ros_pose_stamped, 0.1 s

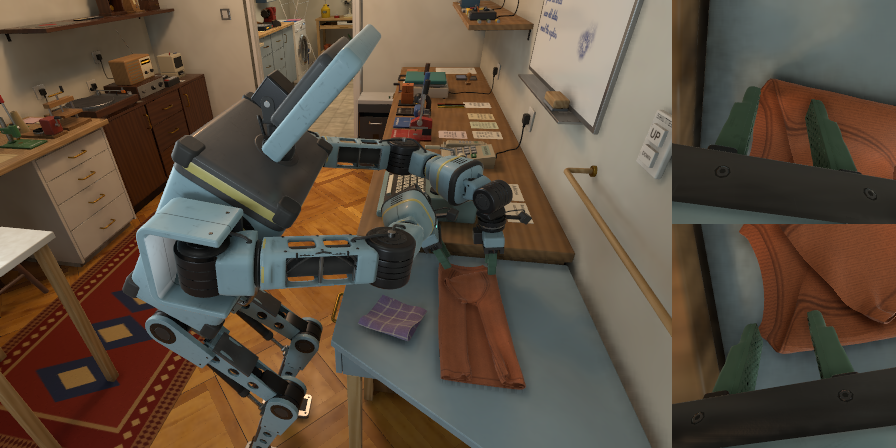R 536 162 774, 53 -2 -85, 1 -100 3, 40. L 655 157 773, 14 -3 -99, 0 -100 3, 40. Base. Camera 424 -732 1459, -18 82 -55, 98 19 -4
right_pose: {position: {x: 0.5365, y: 0.1623, z: 0.7740}, orientation: {x: 0.961, y: 0.006, z: 0.275, w: 0.012}}
right_gripper: {position: 0.0403}
left_pose: {position: {x: 0.6547, y: 0.1568, z: 0.7725}, orientation: {x: 0.997, y: 0.002, z: 0.071, w: 0.017}}
left_gripper: {position: 0.0405}
base: {forward: 0.0000, left: 0.0000, turn_left: 0.000}

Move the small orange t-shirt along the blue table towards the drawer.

right_pose: {position: {x: 0.5374, y: 0.1625, z: 0.7660}, orientation: {x: 0.961, y: 0.006, z: 0.276, w: 0.012}}
left_pose: {position: {x: 0.6543, y: 0.1570, z: 0.7634}, orientation: {x: 0.997, y: 0.002, z: 0.071, w: 0.016}}
base: {forward: 0.0000, left: 0.0001, turn_left: 0.000}
